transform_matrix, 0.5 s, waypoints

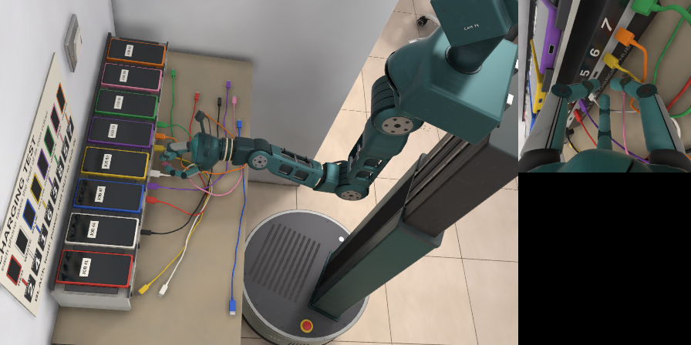R 521 162 63, 74 33 -59, -55 -23 -81, 21, tips 0 -17 152, 16 9 153, -17 10 154. Base. Camera 205 733 1228, 7 -49 -87, -89 -41 17
matrix: 0.395 -0.548 0.737 0.521 -0.918 -0.225 0.325 0.162 -0.012 -0.806 -0.592 0.063; gripper: 0.021; thumb: 0.000 -0.017 0.152; index: 0.016 0.009 0.153; middle: -0.017 0.010 0.154
base: 0.000 0.000 0.000

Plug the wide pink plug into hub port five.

matrix: 0.395 -0.548 0.737 0.515 -0.919 -0.225 0.325 0.160 -0.012 -0.805 -0.593 0.076; gripper: 0.011; thumb: 0.000 -0.014 0.151; index: 0.009 0.006 0.150; middle: -0.010 0.005 0.150
